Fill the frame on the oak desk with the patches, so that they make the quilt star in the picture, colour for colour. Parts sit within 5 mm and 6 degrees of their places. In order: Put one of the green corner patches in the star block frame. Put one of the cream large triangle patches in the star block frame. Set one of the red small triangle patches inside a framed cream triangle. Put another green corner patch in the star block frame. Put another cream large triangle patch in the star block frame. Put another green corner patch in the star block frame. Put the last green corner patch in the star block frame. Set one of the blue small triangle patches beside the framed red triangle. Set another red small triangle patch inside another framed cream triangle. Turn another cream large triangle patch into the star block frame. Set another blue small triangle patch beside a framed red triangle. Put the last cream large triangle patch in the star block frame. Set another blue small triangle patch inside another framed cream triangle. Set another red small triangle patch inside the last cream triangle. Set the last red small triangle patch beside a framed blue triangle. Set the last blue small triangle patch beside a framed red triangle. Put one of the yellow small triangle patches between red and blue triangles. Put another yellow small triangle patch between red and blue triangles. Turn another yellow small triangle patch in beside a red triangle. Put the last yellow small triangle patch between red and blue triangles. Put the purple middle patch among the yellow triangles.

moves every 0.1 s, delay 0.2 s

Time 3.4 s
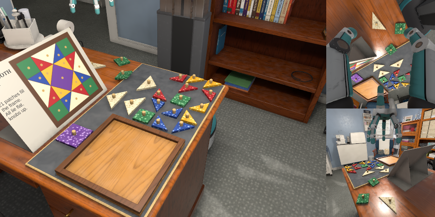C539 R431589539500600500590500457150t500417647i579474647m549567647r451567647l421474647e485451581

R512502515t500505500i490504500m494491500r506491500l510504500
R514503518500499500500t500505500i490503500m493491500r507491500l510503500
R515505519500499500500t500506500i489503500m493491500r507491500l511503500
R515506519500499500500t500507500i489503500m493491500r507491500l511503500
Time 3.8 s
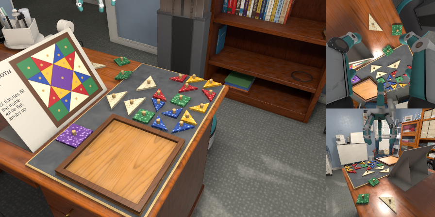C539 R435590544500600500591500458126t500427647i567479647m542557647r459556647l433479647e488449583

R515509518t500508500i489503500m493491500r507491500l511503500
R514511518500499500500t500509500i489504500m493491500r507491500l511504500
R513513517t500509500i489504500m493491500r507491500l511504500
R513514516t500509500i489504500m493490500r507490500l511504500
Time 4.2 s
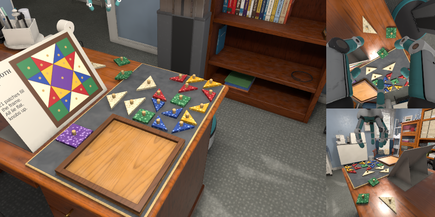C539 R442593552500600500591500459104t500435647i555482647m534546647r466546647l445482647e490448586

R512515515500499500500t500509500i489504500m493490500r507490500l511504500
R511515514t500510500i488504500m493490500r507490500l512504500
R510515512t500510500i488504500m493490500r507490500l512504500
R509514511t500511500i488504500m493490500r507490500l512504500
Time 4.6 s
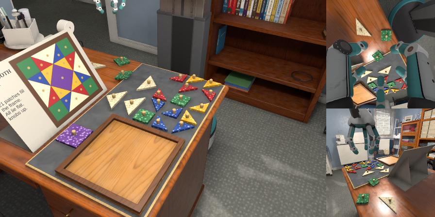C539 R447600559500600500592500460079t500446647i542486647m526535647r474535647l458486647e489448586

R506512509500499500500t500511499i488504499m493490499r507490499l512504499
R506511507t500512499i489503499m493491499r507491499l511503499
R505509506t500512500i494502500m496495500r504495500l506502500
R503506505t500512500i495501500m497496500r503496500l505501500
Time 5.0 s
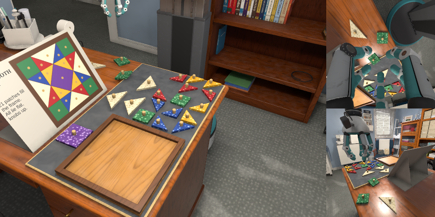C539 R451606564500600500592500461052t500459647i529491647m518524647r482524647l471491647e485450585

R503505504t500511500i498501500
R502503503t500503498i493502497m496494497r504494497l507502497
R501501502t500510495i482506491m489485491r511485491l518506491
Rt500502500i500500501m500501500r499500500l499500500
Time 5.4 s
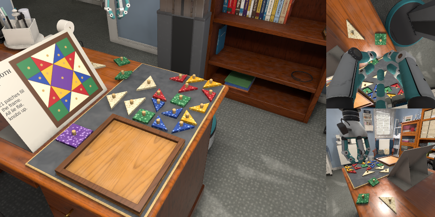C539 R453610565500600500592500462032t500473647i522493647m513518647r487518647l478493647e482451584

Rt500502500i498501499m499498499r501498499l502501499
Rt500507498i493502496m495494496r505494496l507503496
Rt500499502i506498502m503505503r497505503l494498503
Rt500499500i503499501m501502501r499502501l497499501
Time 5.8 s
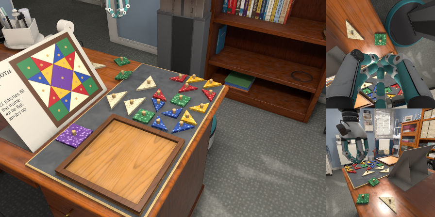C539 R453610566500600500592500462020t500478645i515495645m509513644r490513644l485495644e482452584

Rt500496503i510497504m506508504r494508504l490497504
R500499501
Ri504499502l496499502
hold
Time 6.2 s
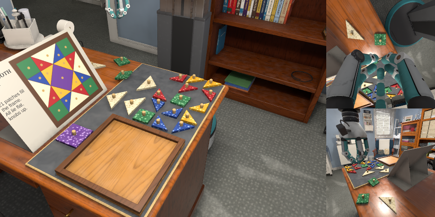C539 R453610566500600500592500462022t500478645i517494645m510514645r490514645l483494645e482451584

hold
hold
R501503501e500503500
R501508501e500509500
R500514501e501515500
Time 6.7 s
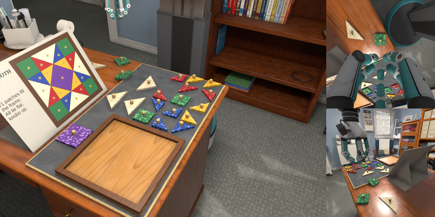C539 R453610566500600500592500462028t500478647i521493647m513518646r487517646l479493647e482451584

R500519501e500519500
R500523501e497523498
R500524500e496523497
R500522500e498521499
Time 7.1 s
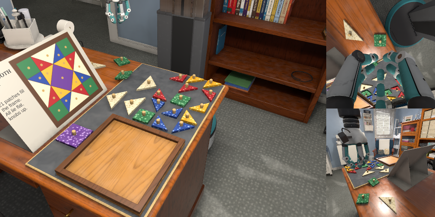C539 R453616566500600500592500462028t500478647i521493647m513518646r487518646l479493647e482458584

R500519501e501520500
R501519501e501520501
R501520501e500520500
R500520501e499520500
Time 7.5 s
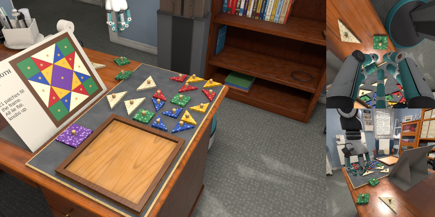C539 R453626566500600500592500462028t500478647i521493647m513518646r487518646l479493647e481467583

R500518501e501519500
R500518500e501519500
R500519500e500520500
R500520501e500520500
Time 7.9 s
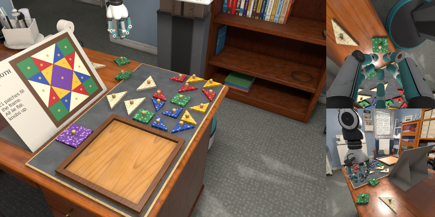C539 R453635566500600500592500462028t500478647i521493647m513518646r487518646l479493647e481476583

R500520501e500520500
R501519501e500520500
R500518501e501519500
R500518501e501519501
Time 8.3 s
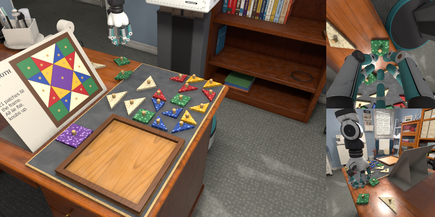C539 R453644566500600500592500462028t500478647i521493647m513518646r487518646l479493647e481485583

R500518500e502519501
R501514500e506517503
R500508501e505511503
hold
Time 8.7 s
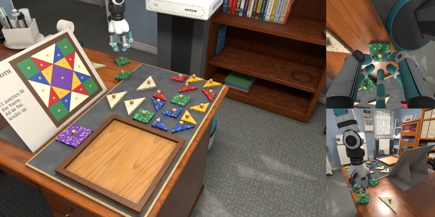C539 R453653566500600500592500462028t500478647i521493647m513518646r487518646l479493647e481494583

hold
hold
hold
hold
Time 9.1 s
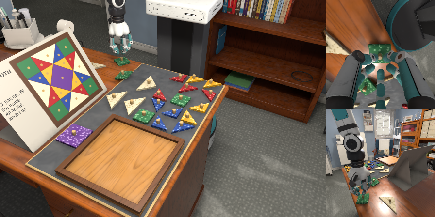C539 R453655566500600500592500462028t500478647i521493647m513518646r487518646l479493647e482497584

R500510499
R500519499t500502500i498501500m500499501r500499501l502501500
R500521499t500505500i495502500m498497501r502497501l505502500
R500518499t500505500
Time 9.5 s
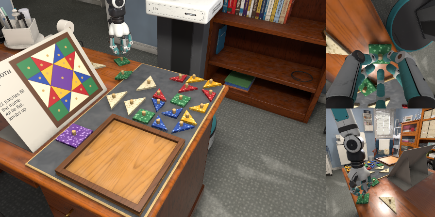C539 R453657566500600500592500462028t500478647i521493647m513518646r487518646l479493647e481498583

R500512500t500505500i495502500m496495500r504495500l505502500
R500505501t500505500i494502500m496495500r504495500l506502500
R501501501t500505500i494501500m496495500r504495500l505501500
R501500501t500505499i494502499m496495499r504495499l506501499
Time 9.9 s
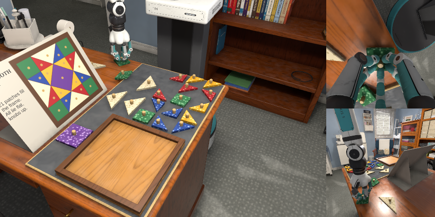C539 R453665565500600500592500462020t500483647i517495647m511515647r489515647l483495647e474503578

Rt500505500i496501499m496494499r504494499l506502499
Rt500503498i495502497m497495497r503495497l505502497
R500499501t500508496i488504493m493490493r507490493l512504493
R500493501t500512492i481506488m489485487r511484487l518506488
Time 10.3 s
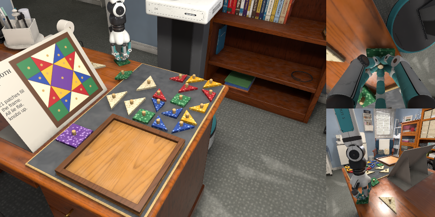C539 R453665565500600500592500462011t500487648i513496648m508511648r492511648l487496648e474503578

R500483499t500513491i481506487m488484487r512484487l519506487
R501470493t500513492m489485488
R502461484r511485488l518506488
R503466469500498500500i482506488
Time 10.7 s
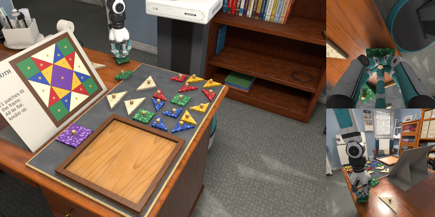C539 R453660565500600500592500461008t500488646i512496647m507510647r493510647l488496647e477501580

R504476455500495500500
R505487448500494499500
R504495446500493499500
R504499445500493500500
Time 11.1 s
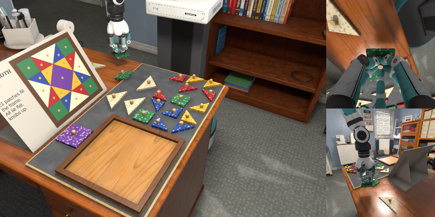C539 R454646546500600500594501467008t500488646i512496647m507510647r493510647l488496647e490495579

R505499445499493500500
R505499446499493499500
R504500446499493499500
R504500446499493500500
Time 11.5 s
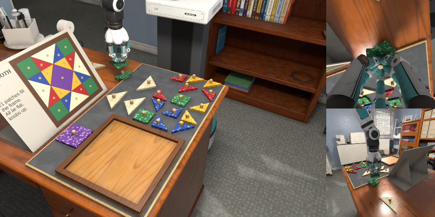C539 R456646524500600501597501476008t500488646i512496647m507510647r493510647l488497647e491498571

R505499446499494500500
R505499446499494500500
R505499446499493500500
R505499446499493500500
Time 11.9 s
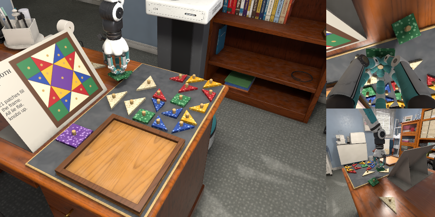C539 R458646499500600501599500486008t500488646i512496647m507510647r493510647l488497647e491505558

R504499446499493500500
R504500447499493500500i481505488l518504488
R504499447499493500500
R504499446499494500500
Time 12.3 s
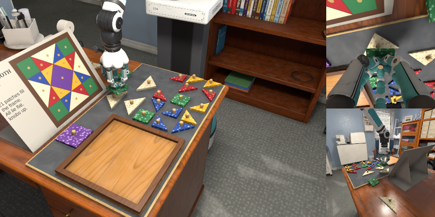C539 R460646475500600501600500497008t500488646i512497647m507510647r493510647l488497647e492515546

R504499447499494500500
R505500450499493500500
R504500452499494500500
R503505458499495500500
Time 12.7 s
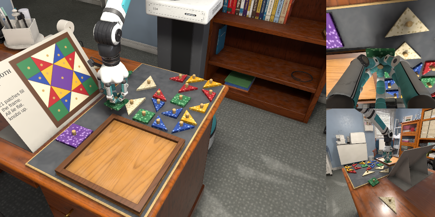C539 R462646451500600501600500507008t500488646i512496647m507510647r493510647l488496646e492530535

R502513467499496500500
R501516480499497500500
R500513492
R499507499
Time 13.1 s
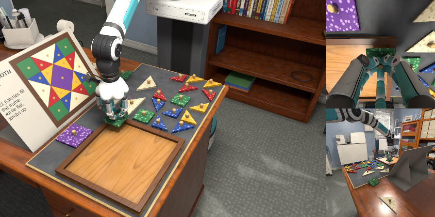C539 R464651433500600501599500515008t500488646i512496647m507510646r493510647l488496646e493551525

hold
Ri481504488m490485489
hold
hold
hold
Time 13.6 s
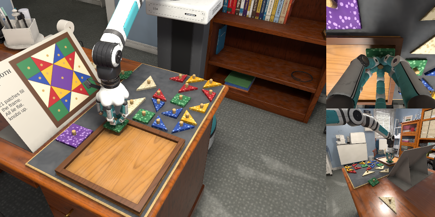C539 R464654432500600500599500515008t500488646i512496647m507510646r493510647l488496646e493556524

hold
R499498502
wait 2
R500503501500501500500
R499508501500503500500
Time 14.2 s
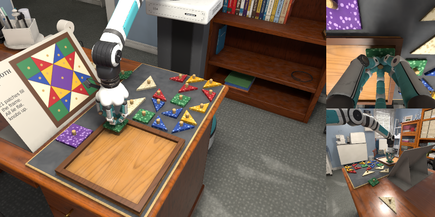C539 R463654432500600500599500515008t500487646i511496647m507509646r493510647l488496646e493556524

R499509502
R499507503t500510494i486503491m493489492r507488492l514503491
R499504503t500503499i495501498m497496498r503496498l505501498
R499502503t500499500i501500500m500501500r500501500l499500500
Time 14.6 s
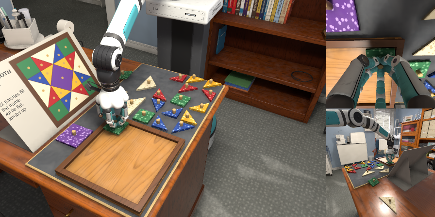C539 R463657432500600500599500513008t500487646i511496647m507509646r493510647l488496646e493558524

Rm500501500r500501500
R500500502t500499499m500501499r500501499
Ri501500499m501500499r500500499l500500499
Rt500497499i503499499m502502499r498502499l498499499
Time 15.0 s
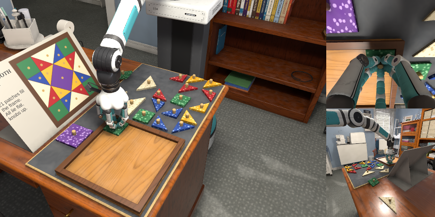C539 R463658433500600500599500513012t500486647i513496647m508511647r492511647l486496647e492559524

Rt500496500i504498500m503504500r497503500l496498500
Rm502503500l496498500
R500497501r498503500l497499500
R500491501t500496500i505499500m503504500r497505500l495499500
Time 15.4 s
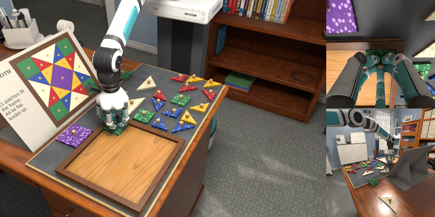C539 R463659433500600500599500513018t500482646i516495646m510513646r490513646l484495646e492559524

R499484503i504499500
R500480515500501500500r498503500
R501480529500503499500
R501484540500503499500
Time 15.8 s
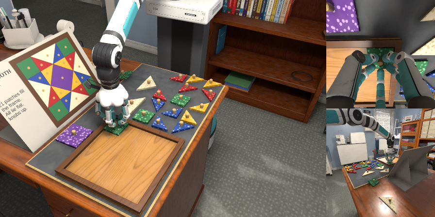C539 R463654434500600500599500512026t500478646i520494647m512517646r488517646l480494646e493556524

R501492549500503500500
R500497554500504500500
R499499555500504500500
R498500556501504500500
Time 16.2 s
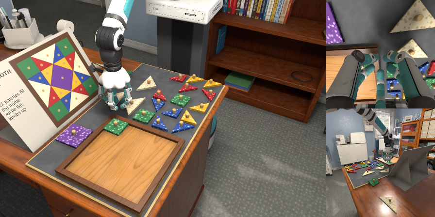C539 R464649452500600499600500508028t500478646i521493647m513518646r487518646l479494646e493534532

R496499556501505500500
R495499555501505500500
R493499555501505500500
R491499555501505499500
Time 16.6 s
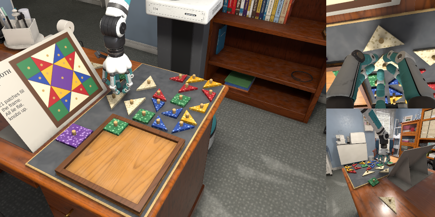C539 R462649476500600499600500500028t500478646i521493647m513518646r487518646l479494646e492518544

R489499555500505499500
R486499554500505500500
R484499553501505500500
R481500552501505500500
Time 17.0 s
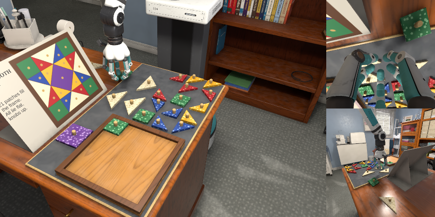C539 R458649501500600499600500492028t500478646i521493647m513518646r487518646l479494646e491508555

R478500551501506500500
R474499549501506500500
R471499546500506501500
R467500544500506501500
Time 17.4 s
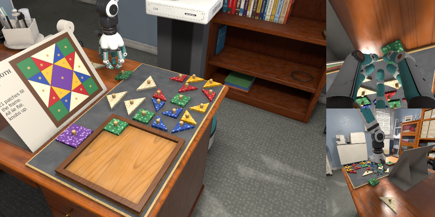C539 R449649523501600500599499484028t500478646i521493647m513518646r487518646l479494646e486502566

R463499541501507500500
R460499537501507500500
R456499532501507501500
R459503526501506501500
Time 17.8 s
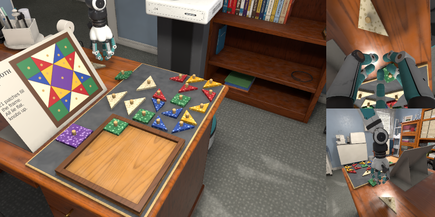C539 R434649542501600499597499474028t500478646i521493647m513518646r487518646l479494646e480501575

R466509519500505500500
R477511511500503500500
R489511505
R497508501
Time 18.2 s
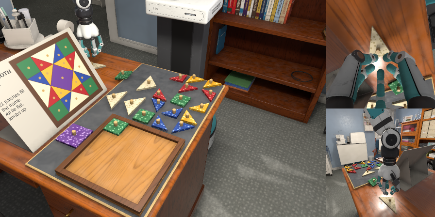C539 R418652552501600499594499466028t500478646i521493647m513518646r487518646l479494646e470505580

R500503501500501501500
hold
hold
hold
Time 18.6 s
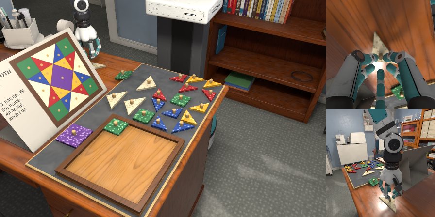C539 R416655553500600500594500465028t500478646i521493647m513518646r487518646l479494646e467508579

hold
R501500500
R502500499
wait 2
R501500501
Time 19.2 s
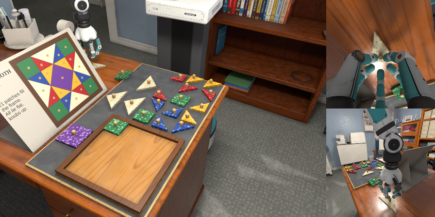C539 R416655553500600500594500465028t500478646i521493647m513518646r487518646l479494646e467508579

R501509501
R500518501t500501500i498501500m499499500r501499500l501500500
R500520501t500504500i495502500m497497500r503496500l505501500
R500518501
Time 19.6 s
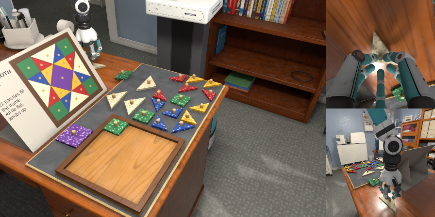C539 R416658553500600500594500465028t500478646i521493647m513518646r487518646l479494646e466509579

R501512501t500504500i495502500m497497500r503496500l505501500
R501505501t500504500i494502500m497496500r503496500l505502500
Rt500504500i494502500r503496500l505502500
Rt500504500i494502499m498496500r503496500l505502500
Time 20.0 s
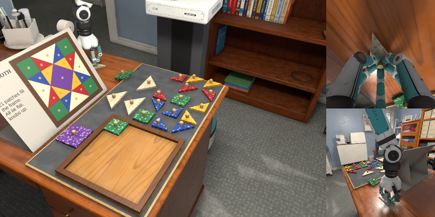C539 R416665553500600500594500465019t500482646i516495647m510515646r490514647l483494647e461514577

Rt500504500i494502499m497496500r503496500l505502500
Rt500504500i499500499m497496500r500499499l501500499
R501498501t500499500m498497500r500500499
R501493501t500504497i490503495m496494496r505493495l509503495
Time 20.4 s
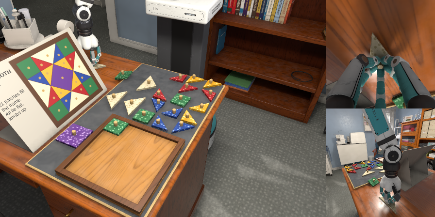C539 R416665553500600500594500465012t500486647i512496648m508511647r492511648l487496648e461514576

R500485500t500509494i484505490m492489491r510487491l516505491
R501471500t500513492i479507487m489485487r512483488l521507487
R503460500500499500500l520507488
R508459500500494500500m490486489r511485489
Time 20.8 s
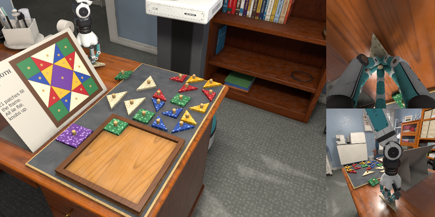C539 R416661553500600500594500465009t500487646i511496647m507510646r493510646l488496647e463512577

R512464499500489500500l519507488
R514473498501487500500i481506488
R515483498501488500500
R514492499500492499500
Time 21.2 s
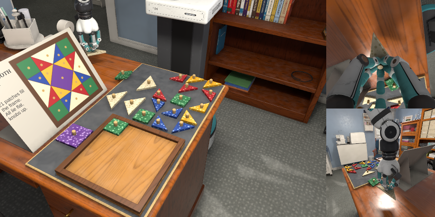C539 R420644552499600500597501476009t500487646i511496647m507509646r493510646l488496647e474502582

R509496499500495499500
hold
R501499500
hold
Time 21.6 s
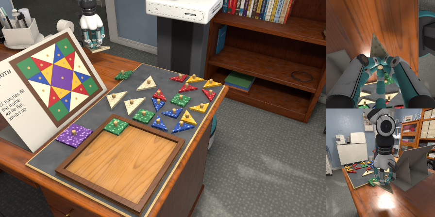C539 R425641551500600500599500487009t500487646i511496647m507509646r493510646l488496647e479498583

hold
B500502500
B500508500
B501516500
Rr510485490l519508488 B502524500
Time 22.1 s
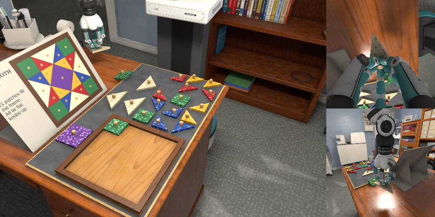C539 R425641551500600500599500487009t500487646i511496647m507509646r493510646l488496647e480498583

B502532500
B502540500
B502547500
B502552500
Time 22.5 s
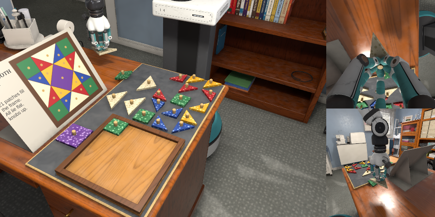C539 R436641545500600500599500487009t500487646i511496647m507509646r493510646l488496647e489498578

B503557500
B503561500
B503565501
B504567501
